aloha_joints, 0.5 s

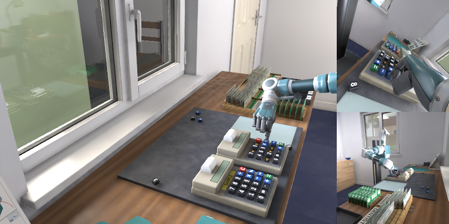R joints 60 83 -78 74 147 -90 -106, 384 -411 821, -7 34 -94, 3 94 34, 0, tips 21 44 80, 17 46 124, 6 44 74, -10 40 66, -22 38 60. Torso joints 591. Base. Camera 224 684 1413, 43 -80 -42, -88 -47 -1
[1.050, 1.455, -1.362, 1.292, 2.560, -1.578, -1.857, 0.00, 0.021, 0.044, 0.080, 0.017, 0.046, 0.124, 0.006, 0.044, 0.074, -0.010, 0.040, 0.066, -0.022, 0.038, 0.060, 0.591, 0.000, 0.000, 0.000]

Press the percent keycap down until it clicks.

[1.042, 1.509, -1.349, 1.361, 2.559, -1.568, -1.840, 0.00, 0.022, 0.045, 0.081, 0.017, 0.049, 0.125, 0.006, 0.043, 0.074, -0.010, 0.040, 0.066, -0.022, 0.038, 0.060, 0.590, 0.000, 0.000, 0.001]
